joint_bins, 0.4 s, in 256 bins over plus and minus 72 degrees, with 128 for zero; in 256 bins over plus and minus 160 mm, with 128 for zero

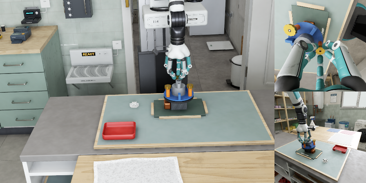R joints -1 31 117 0 32 -129, 522 12 152, 0 0 -100, -65 76 0, 28, tips 0 -21 147, 21 -7 147, 13 18 147, -13 18 147, -21 -7 146. Torso joints 834. Base. Camera 2062 -191 849, -90 1 -44, 4 100 -6

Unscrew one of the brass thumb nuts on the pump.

128 127 129 128 128 195 0 128 132 126 123 130 125 125 124 125 131 123 125 133 129 125 128 128 128 128
